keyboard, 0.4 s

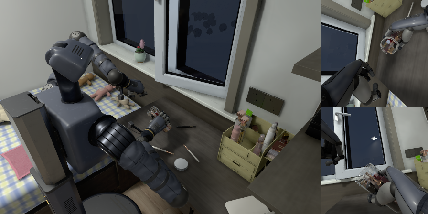R -13 743 963, 8 35 93, 75 -64 18, 35, tips 15 22 125, 20 81 127, 4 63 125, -13 75 121, -28 82 108. L -134 655 1036, -10 86 50, -99 -2 -17, 10, tips 18 -29 106, 18 -65 108, 6 -43 74, -10 -41 66, -21 -39 59. Base. Camera 880, 0 57 82, 100 0 0

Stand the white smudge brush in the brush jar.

R> r1 s9 q1 x15 ring 1 -7 -1 little 0 0 1 L> a22 f5 s10 k5 e28 j6
